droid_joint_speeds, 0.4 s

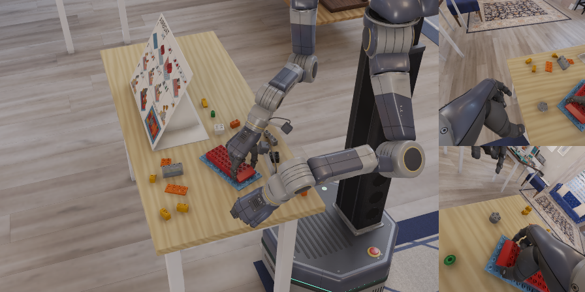R joints -68 11 25 89 -21 -66 26, 406 61 32, -1 1 -100, 95 32 -1, 38, tips 15 11 125, 15 84 125, 6 45 63, -10 43 56, -22 42 51. L joints 70 41 -65 81 64 -80 9, 478 271 112, -27 -50 -82, -95 0 31, 47, tips 15 -4 124, 15 -89 125, 6 -43 74, -10 -40 66, -21 -39 60. Torso joints 568. Base. Camera 861 1092 1111, -26 -71 -66, -93 36 -2

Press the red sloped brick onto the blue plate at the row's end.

[0.00, -0.02, 0.00, -0.01, 0.00, 0.03, 0.01, 0.76, 0.000, 0.000, 0.000, 0.000, 0.000, 0.000, 0.000, 0.000, 0.000, 0.000, 0.000, 0.000, 0.000, 0.000, 0.000, 0.00, 0.00, 0.00, 0.00, 0.00, 0.00, 0.00, 0.51, 0.000, 0.000, 0.000, 0.000, 0.000, 0.000, 0.000, 0.000, 0.000, 0.000, 0.000, 0.000, 0.000, 0.000, 0.000, 0.000, 0.000, 0.000, 0.000]
